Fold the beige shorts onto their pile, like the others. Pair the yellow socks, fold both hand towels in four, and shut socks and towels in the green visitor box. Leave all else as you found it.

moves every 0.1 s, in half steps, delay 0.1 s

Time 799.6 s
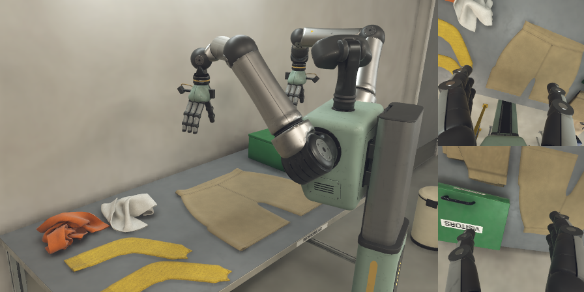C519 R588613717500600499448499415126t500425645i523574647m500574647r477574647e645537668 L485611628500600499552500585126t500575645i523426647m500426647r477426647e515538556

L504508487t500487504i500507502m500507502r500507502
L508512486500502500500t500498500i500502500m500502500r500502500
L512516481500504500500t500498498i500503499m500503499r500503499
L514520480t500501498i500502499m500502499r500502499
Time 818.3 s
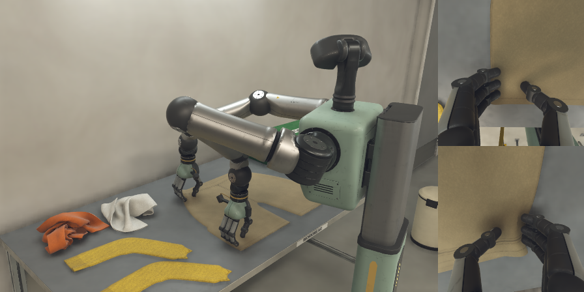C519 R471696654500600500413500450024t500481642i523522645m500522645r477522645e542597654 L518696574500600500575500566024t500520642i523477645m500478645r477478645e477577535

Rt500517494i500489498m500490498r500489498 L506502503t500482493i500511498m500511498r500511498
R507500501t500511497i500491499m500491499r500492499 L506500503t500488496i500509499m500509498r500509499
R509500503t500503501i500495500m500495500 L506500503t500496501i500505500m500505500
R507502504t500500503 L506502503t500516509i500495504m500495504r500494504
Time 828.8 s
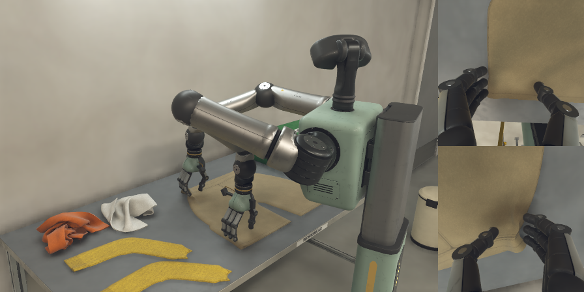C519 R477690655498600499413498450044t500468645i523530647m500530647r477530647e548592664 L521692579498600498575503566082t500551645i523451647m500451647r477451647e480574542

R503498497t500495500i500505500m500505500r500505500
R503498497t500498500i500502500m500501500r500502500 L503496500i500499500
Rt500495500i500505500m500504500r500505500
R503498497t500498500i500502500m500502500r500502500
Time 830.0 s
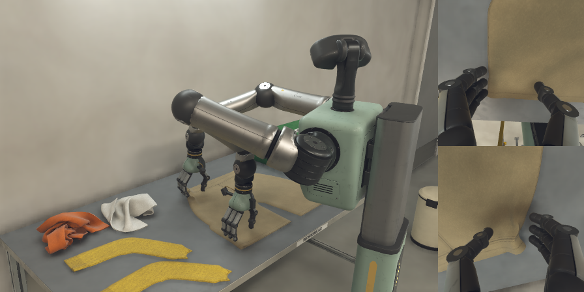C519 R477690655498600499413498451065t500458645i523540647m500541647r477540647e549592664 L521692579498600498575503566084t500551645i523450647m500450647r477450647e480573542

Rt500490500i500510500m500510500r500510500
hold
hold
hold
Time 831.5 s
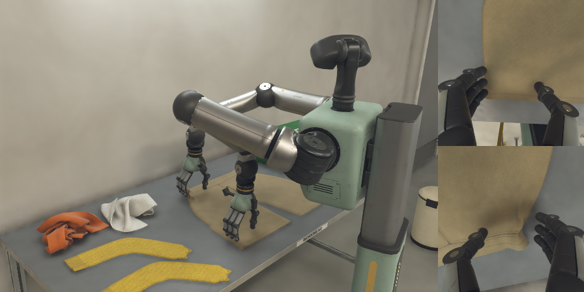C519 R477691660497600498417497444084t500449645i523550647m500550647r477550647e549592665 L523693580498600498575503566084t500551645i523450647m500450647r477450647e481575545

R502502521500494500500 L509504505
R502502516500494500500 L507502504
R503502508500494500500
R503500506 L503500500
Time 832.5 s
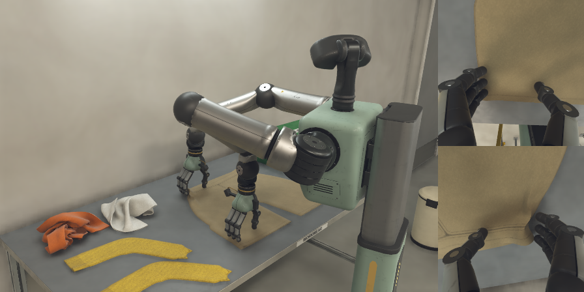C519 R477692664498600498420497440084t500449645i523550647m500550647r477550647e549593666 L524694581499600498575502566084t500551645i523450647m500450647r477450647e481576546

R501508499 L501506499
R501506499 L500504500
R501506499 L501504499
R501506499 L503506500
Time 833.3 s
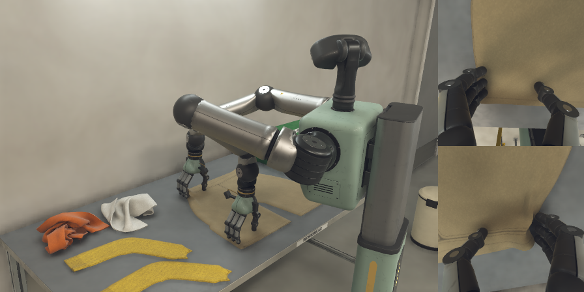C519 R477695664498600498420497440084t500448645i523550647m500550647r477550647e549595665 L524696582499600499575502566084t500551645i523450647m500450647r477450647e481578547

R503508500 Lt500501500i500499500
hold
hold
L501506499t500502500
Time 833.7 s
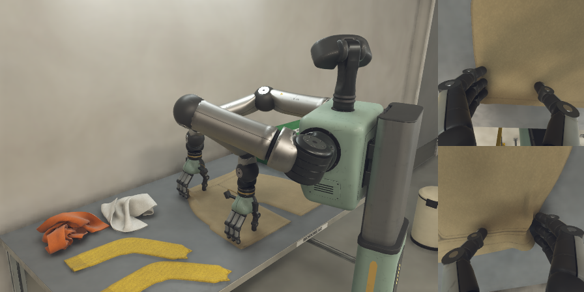C519 R477695664498600499420498440085t500448645i523550647m500550647r477550647e548596664 L524696582499600498575502566084t500552645i523450647m500450647r477450647e481578547

hold
Lt500502499m500499499
L501504499
hold
Lm500499500
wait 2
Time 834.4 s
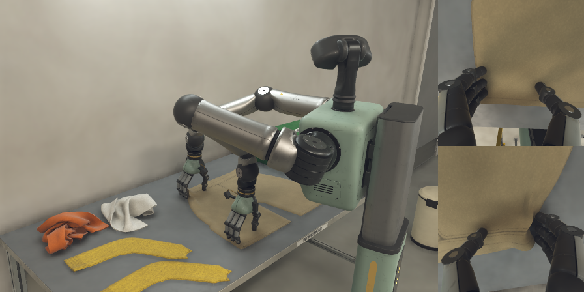C519 R477696664498600499420498440085t500448645i523550647m500550647r477550647e548596664 L524696581499600498575502566086t500553644i523450647m500449646r477450646e481578547

Rt500501501m500499500r500499500 Lt500499501m500502501r500501500
Rt500503500i500499500 Lt500497501i500501500
R506508500t500508500i500497500m500496500r500496500 L503506500t500492501i500504500m500505500r500504500
Rt500513500i500494500m500494500r500494500 Lt500487500i500506500m500507500r500506500
R503506500t500516500i500492500m500492500r500492500 L501504499t500484500i500508500m500508500r500508500
Rt500516500i500492500m500492500r500492500 Lt500484499i500508500m500508500r500509500
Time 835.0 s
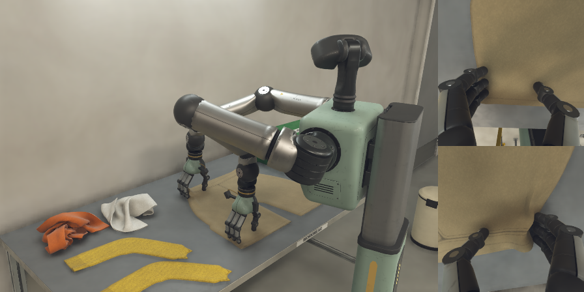C519 R477695665499600499420498441073t500454645i523545647m500545647r477545647e548596664 L524696582499600498575502566073t500545645i523454647m500454646r477454646e481578547

R501508499t500514499i500493500m500493500r500493500 Lt500486499i500507500m500507500r500508500
Rt500514498i500492499m500492499r500491499 Lt500487499i500509500m500510500r500510500
R503506497t500510499i500493499 L503506497t500492499
Rt500505500i500496500m500497500r500496500 Lt500497500i500505500m500505500r500505500
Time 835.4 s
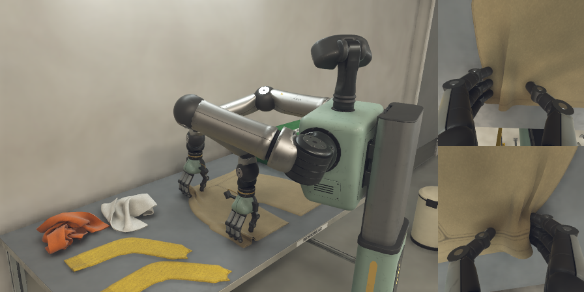C519 R477696665499600499420498440052t500466643i523537646m500536646r477536646e548596665 L524696582499600498575502566053t500533644i523462646m500463646r477463646e481578547

R503504500t500496501i500502500m500502500r500502500 Lt500504501i500499500m500499500r500499500
Rt500490502i500505501m500506501r500506501 Lt500510501i500496500m500495500r500495500
Rt500489501i500505500 Lt500511501i500495500m500494500
Rt500488501 Lt500511501i500495500m500494500r500494501
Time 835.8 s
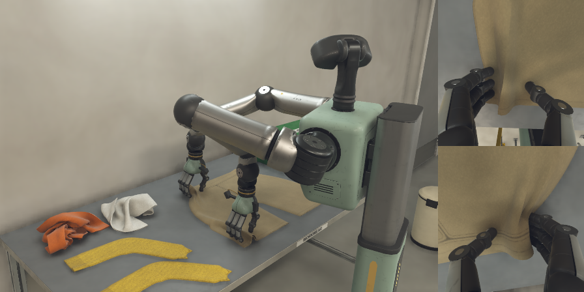C519 R477695665498600498420497440059t500463644i523540647m500540647r477540647e549596665 L524696582499600498575502566058t500537644i523461646m500461646r477461646e481578547

Rt500489501r500502500 L501504499t500510501i500496501m500495501
Rt500491501 Lt500509501r500496501
R504508501t500496501i500499500m500499500r500499500 Lt500503500i500500501m500500501r500500501
R504508501t500503500 L501506499t500496500i500502500m500502500r500501500
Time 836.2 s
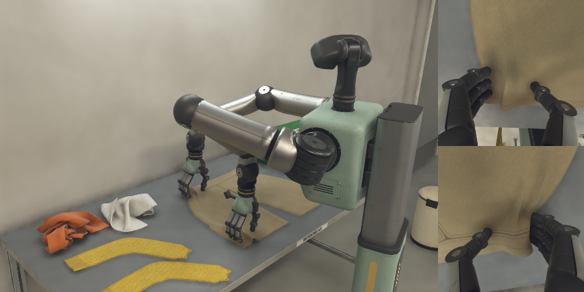C519 R477695665498600499420498440067t500457645i523541646m500541647r477541647e549596665 L524696582499600498575502566070t500545645i523458647m500457647r477458647e481578547

Rt500509500i500496500m500496500r500496500 Lt500489499i500505499m500505499r500505499
Rt500515498i500493499m500493499r500493499 Lt500483498i500508499m500508499r500508499
R504506501t500517498i500492499m500492499r500492499 Lt500482498i500508499m500508499r500509499
Rt500515498i500492499m500493499r500492499 L500504497t500485498i500508500m500508500r500509500
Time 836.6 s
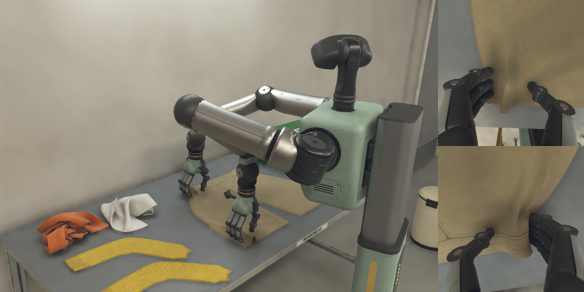C519 R478696665498600499420498440051t500466644i523536646m500535646r477535646e549596665 L524696582499600498575502566052t500533644i523463646m500464646r477464646e481578547

R501506499t500509499i500494500m500494500r500494500 Lt500491499i500507500m500507500r500507500
R501506499t500504500i500495500 L503504497t500496500i500506500r500505500
R503506500t500501501r500497500 Lt500499501m500504500r500504500
L503506497t500500501i500503500
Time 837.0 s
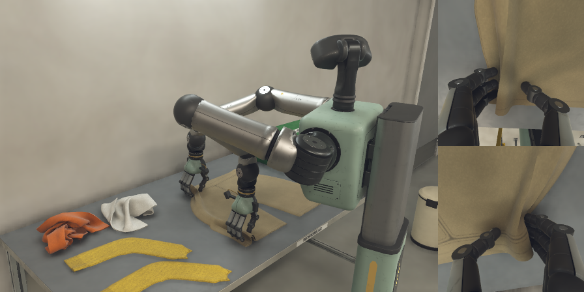C519 R478696665498600498420498440039t500473643i523530646m500530646r477530646e549596666 L524696582498600498575502566039t500526643i523470646m500470646r477470646e481578547

Rt500499501r500499500 Lt500501501
Rt500498501 Lt500502501i500501500r500501501
Rt500495502i500501501m500502501r500502501 Lt500505501i500499500m500499501r500498501
R503508500t500493502i500503501m500503501r500503501 Lt500507502i500497501m500497501r500496501
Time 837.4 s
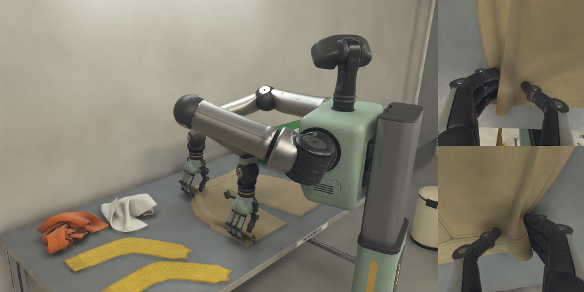C519 R478696665498600498420497440039t500473643i523530646m500530646r477530646e549596666 L524696582498600498575502566038t500527644i523471646m500471646r477472646e481578547

Rt500493502 Lt500508502
R503506500t500492502m500502500r500502500 Lt500508502i500497501m500496501r500495501
Rt500491502 L501506499t500508501i500497500r500495501
R504508501t500490502 Lt500508501i500497500m500496500
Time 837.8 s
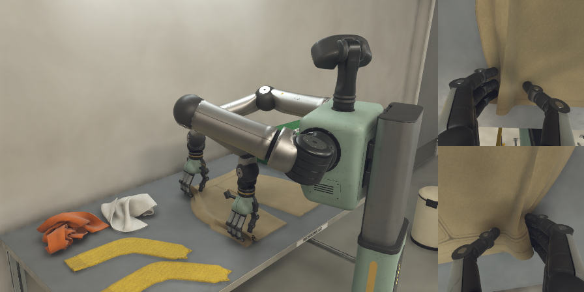C519 R478696665498600498420497440044t500470644i523532647m500532647r477532647e549596666 L524696581499600498575502566045t500531645i523468647m500469647r477469646e481578547

Rt500494502i500499500m500498500r500498500 L503504500t500505501i500499500m500499500r500499501
Rt500497502m500499500r500499500 Li500499500m500499500r500498500
R507508501t500502501i500498500m500498500r500498500 L501506499t500495500i500503500m500503500r500502500
Rt500506499i500496499m500496499r500496499 Lt500489498i500506499m500506499r500505499
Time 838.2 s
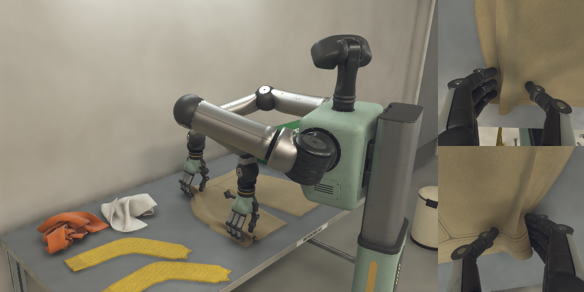C519 R478695665498600499420498440044t500470644i523532647m500531647r477532647e549595666 L524696582499600498575502566048t500534645i523467647m500468646r477468646e481578547

R504506501t500508499i500495499m500495499r500495499 Lt500483496i500509499m500509499r500508499
R503506500t500511498i500493499m500493499r500493499 Lt500484496i500508499m500508499r500508499
Li500507499m500507499r500507499
R503506497t500505500 Lt500495500r500505500
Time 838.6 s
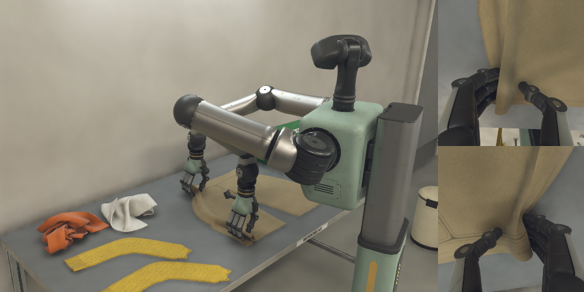C519 R478696666498600498420498441029t500478643i523526646m500525646r477525646e550596666 L524696582499600498575502566025t500519642i523476645m500476645r477476645e481578547

Rt500501501i500497500m500498500r500498500 Lt500501501i500502500m500503500
Rt500499501 Lt500503502i500501501m500501501r500501501
Rt500498501 Lt500503502
Lt500503502i500500501
Rt500497502i500500501
Ri500501501m500501501 Lt500503501
Rt500499501i500500501m500500501 Lt500500501i500501500m500501500
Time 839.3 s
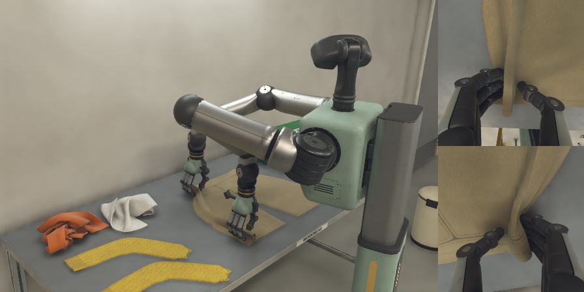C519 R478696666498600498420497440028t500479643i523524647m500524646r477524646e550595666 L524696581498600498575503566024t500520644i523478646m500478646r477478646e481578547

R504506498t500504499i500497499m500497499r500497499 L504504501t500496499i500503500m500503500r500503500
R506506500t500510497i500493498m500493498r500494499 Lt500491497i500506499m500506499r500506499
R507504501t500512497i500492498m500492498r500493499 L507504501t500489496i500507499m500507499r500507499
Rt500510497r500494499 Lt500490497i500507499m500506499r500506499
R504502501t500508498i500495499m500495499r500495499 L504502501i500505499m500505499r500505499
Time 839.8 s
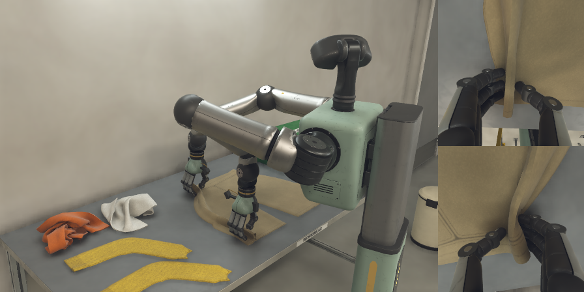C519 R479696666498600498420497440014t500486641i523518645m500518645r477518645e550595667 L524696582498600498575503566011t500513641i523483645m500484645r477484645e481578548

R504502501t500506498i500495499m500496499r500495499 L504502501t500494498i500505499m500504499r500504499
R506502503t500505499m500496500 L507502501t500495499m500504500r500504500
Rt500505499i500496500m500496500r500496500 L507502501i500504500m500504500r500504500
R504502501r500497500 L504502501t500496499
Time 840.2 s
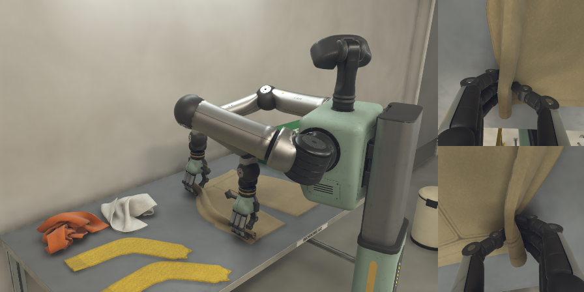C519 R479696667498600498420497440005t500491640i523514644m500514644r477514644e551596668 L525697582498600498575502566004t500508640i523487644m500487645r477488644e482578549

R506502500t500505499i500496500m500496500r500496500 L504504501t500495499i500504500m500505499r500503500
R507504501m500496499 L506504503i500504499m500506499r500503500
R506504503t500505499i500497500r500497499 Lt500494498
Ri500497500m500495499r500497500 Lr500503500
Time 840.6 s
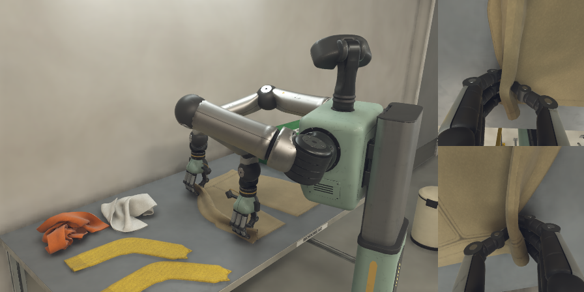C519 R480696667497600498420497440003t500493640i523511644m500513645r477511645e552595669 L525696583498600498575503566003t500507641i523489645m500487645r477490644e482578550

Rt500505499 L503502500t500494498i500504499m500507499
Rt500505498i500497499r500497499
Rt500506498i500497499m500493498r500496499 L503504500r500503499
Ri500496499 Lt500493497m500508498
Li500503499r500503499
hold
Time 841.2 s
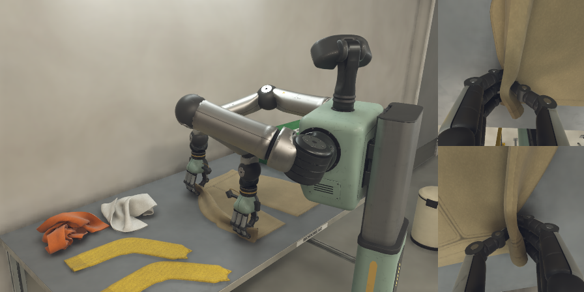C519 R480696667497600498420497440003t500494641i523510644m500514645r477510645e552595669 L526696583498600498575503566002t500507642i523491645m500487646r477492644e482578550

Rt500506498r500497499
Li500503499
Rm500492498
L503502500
R504502501 L504498501
R504500501t500507497 L506492503i500503499
R506494503i500496499r500496499 L509480505t500493497
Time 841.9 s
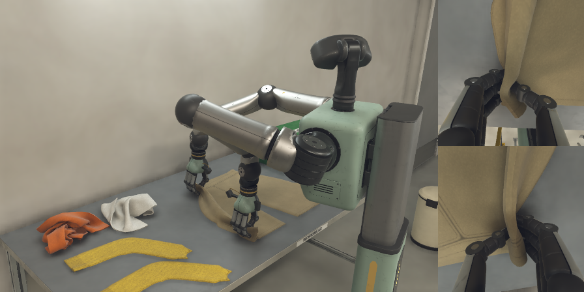C519 R480696667497600498420497440003t500494642i523510645m500514646r477509645e552595669 L526696583499600498575502566002t500506641i523492644m500487646r477493644e482578550

R507490504 L512470508
R507484504 L514464508m500509497r500502499
R506480503 L516460509t500493497r500502500
R506480503 L516458512
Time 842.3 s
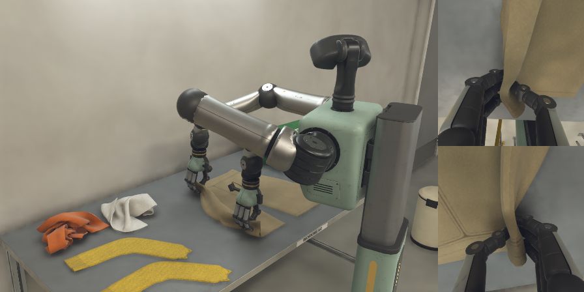C519 R481693668498600498420497440003t500494642i523509645m500514646r477508645e553593670 L528688586499600498575502566001t500506642i523492644m500487646r477494644e484573550

R509482503m500491497 L515456514i500503499
R507482504 L516460512
R507482504 L517462514t500492497
R507482504 L519466515r500502500
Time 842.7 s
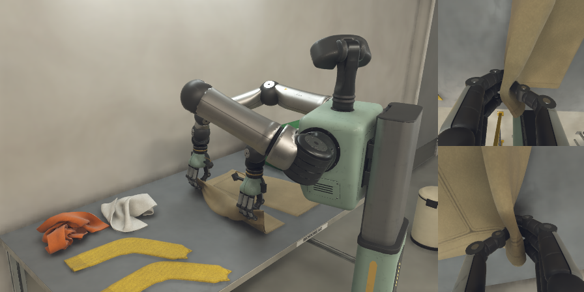C519 R482690669497600498420497440003t500494642i523508645m500514646r477508645e554591672 L531680589499600498575502566001t500506642i523493644m500487647r477494644e487567550

R509482505501498499500i500497499 L520466516m500510497
R509482505 L523464519i500503500e517474508
R509482505501498499500 L526462522501498499500t500492496r500502499e520472508
R510480507501498499500t500508497 L529462525m500511496
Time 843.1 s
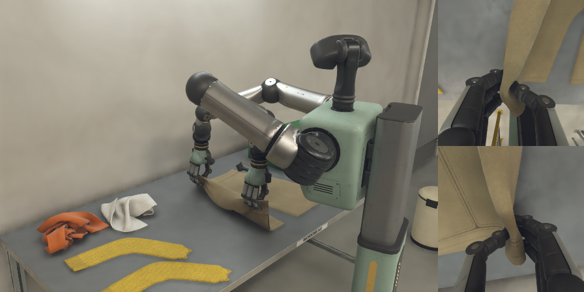C519 R484686671498600499421498439003t500494642i523508645m500514646r477508645e556589673 L536672593499600499574502567001t500506642i523493645m500487647r477496644e491561552

R513480507501496499500 L529462525501496499500t500491496i500504499
R513482507 L529464525
R510482507501498499500i500497499r500497499 L529466525501498499500
R509482505501496499500m500490497 L529468525501498499500
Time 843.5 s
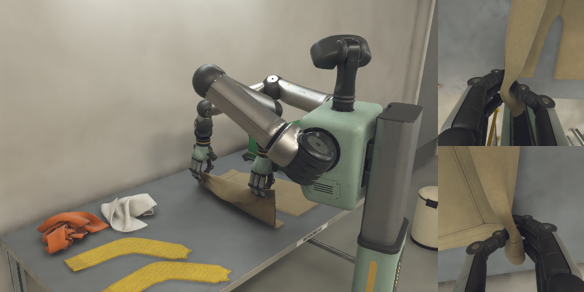C519 R486682673499600500422499438003t500494642i523508645m500514647r477508645e557586674 L542664599499600499573501568001t500506642i523494645m500487647r477496644e495557555

R509486505 L526472522501498499500
R509488505501498499500t500508496i500496499 L522474518m500512496
R507488504501498499500r500497499 L517478514500498500500
R506490503 L513484509500498500500
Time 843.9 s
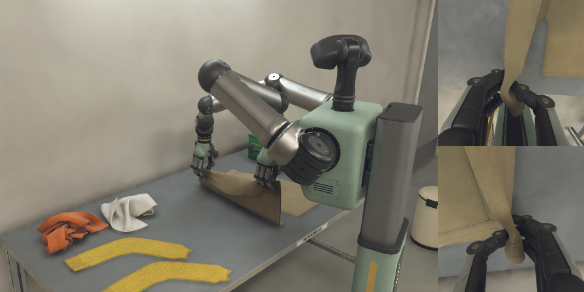C519 R487680674500600500423500436003t500494642i523507645m500514647r477508645e558584674 L547659604500600500572500569001t500506643i523494645m500487647r477496644e499554558

R504494501500498500500r500496499 L509490505501498499500r500502500
Rt500509496 L504496501
hold
Rm500489497
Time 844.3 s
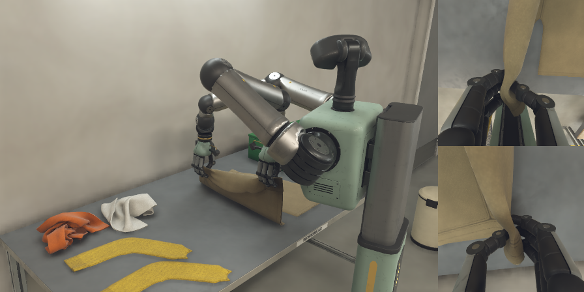C519 R488680675500600500424500435003t500494643i523507645m500514647r477506645e559584675 L548658605501600500571500570001t500506643i523494645m500487647r477497644e499554558

Lt500490495i500504498
hold
Rm500489496
R500498497 L501498496
L500498494
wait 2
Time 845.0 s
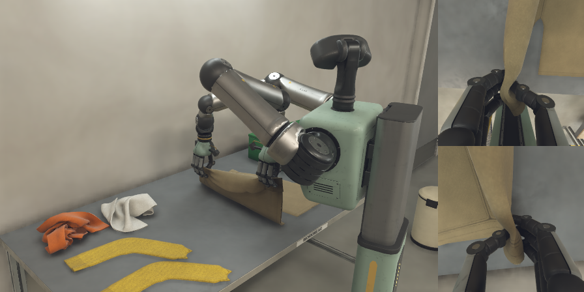C519 R487680675500600500424500435003t500494643i523507645m500514647r477506645e559584674 L548658605501600500571500570001t500506643i523495645m500487647r477497644e499554558

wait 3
B499495502
B496483507
B493468512
B491456516
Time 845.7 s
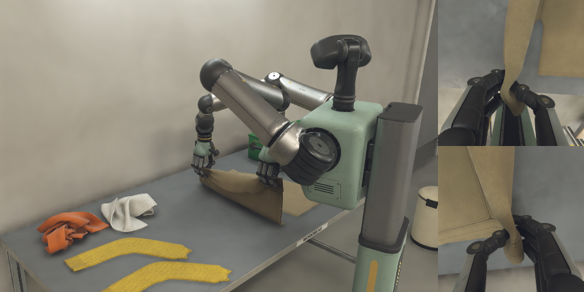C519 R488680675501600500425501434003t500494643i523507645m500514647r477506645e561584679 L549658606501600500570499571001t500506643i523495645m500487647r477497644e504554561

B489446520
B488442522
B488441522
B489445520
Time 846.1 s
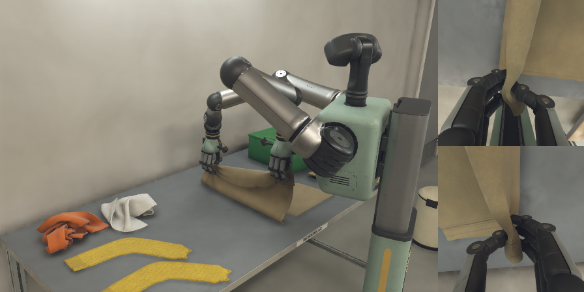C519 R498679687500600500429500430003t500494643i523507645m500514647r477506645e570584694 L563658622500600500566500575001t500506643i523495645m500487647r477497644e520554573

B490453518
Ri500497499 B492464514
B495478508
hold
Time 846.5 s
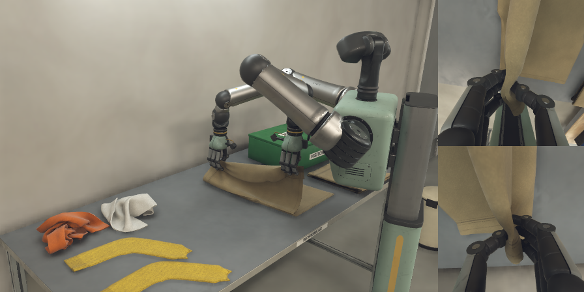C519 R505680696500600500432500427003t500494643i523507645m500514647r477506645e575584704 L573658634500600500562500578001t500506643i523495645m500487647r477497644e531554581

hold
Ri500497499
hold
hold
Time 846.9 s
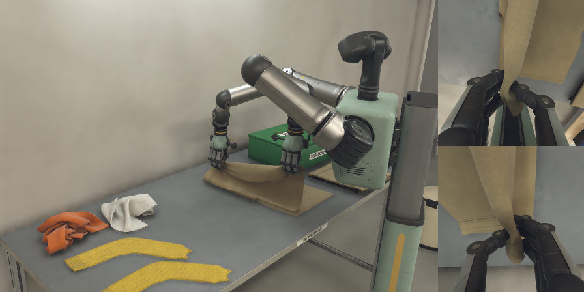C519 R504680695501600500432501426003t500494643i523506645m500514647r477506645e575584704 L572658633501600500562499578001t500506643i523495645m500487647r477497644e531554581

hold
hold
hold
hold
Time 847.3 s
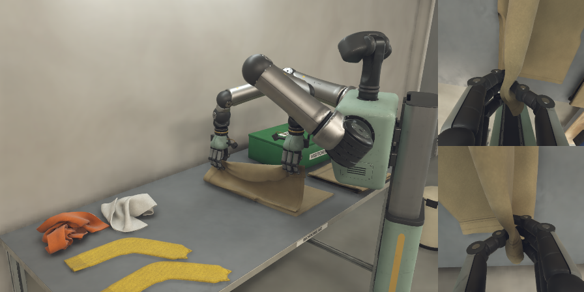C519 R505679696500600500432500426003t500494643i523506645m500514647r477506645e576584705 L573658634500600500562500578001t500506643i523495645m500487647r477497644e531554582

hold
hold
hold
hold
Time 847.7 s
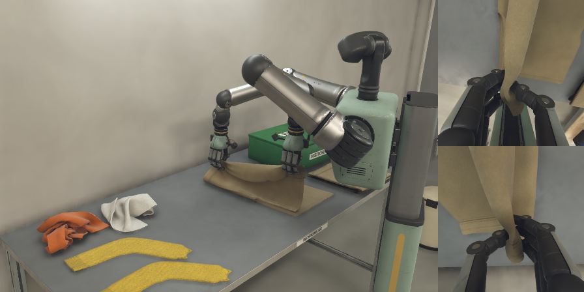C519 R505680696500600500432500426003t500494643i523506645m500514647r477506645e576584705 L573658634501600500562500578001t500506643i523495645m500487647r477497644e531554581

hold
Le494510500
Le482530502
Le473546505
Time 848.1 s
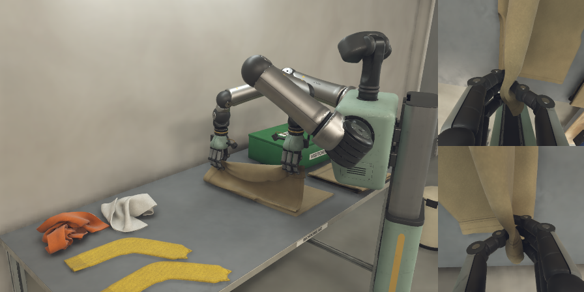C519 R505680696500600500432500426003t500494643i523506645m500514647r477506645e576584705 L573658634501600500562500578001t500506643i523495645m500487647r477497644e529557582

Le472552507
Le473556508
L504500501e482544510
R504498498 L510502504e498516511
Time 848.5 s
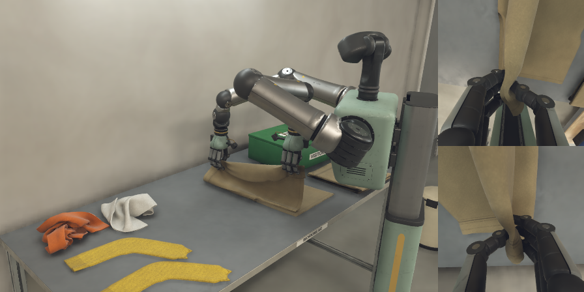C519 R505680696500600500432500426003t500494643i523506645m500514647r477506645e576584705 L573658634501600500562499578001t500506643i523495645m500487647r477497644e524567583

R504500498500498500500 L516506509e508506518
R506502500 L523512516e509516528
R506504500500498500500 L528518523
R506506503500498500500 L533522529
